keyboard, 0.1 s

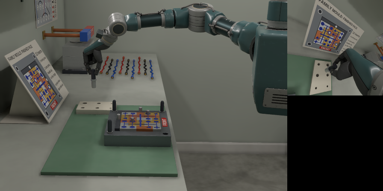R -198 349 1496, 0 100 1, -91 0 42, 5, tips 15 31 124, 16 59 126, 7 45 63, -10 42 56, -22 42 51. Base. Camera 1382, 1 29 96, 100 -2 0

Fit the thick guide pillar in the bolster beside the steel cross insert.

> d13 s16 q5 x5
